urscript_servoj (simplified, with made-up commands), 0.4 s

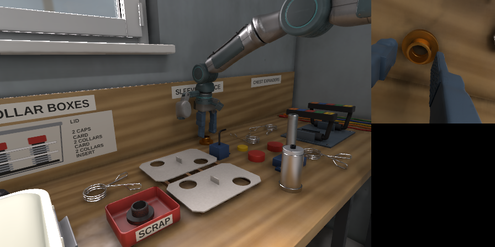R joints 14 81 36 0 57 5, 793 -193 826, 9 -3 -100, 32 95 1, 49. Torso joints 262. Camera 360 553 1099, 55 -80 -25, -83 -56 -4
servoj([0.2468, 1.4101, 0.6367, -0.0030, 0.9913, 0.0849])
rq_move(116)
set_torso([0.262])

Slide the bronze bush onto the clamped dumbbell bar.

servoj([0.2512, 1.4546, 0.6013, -0.0024, 0.9787, 0.0804])
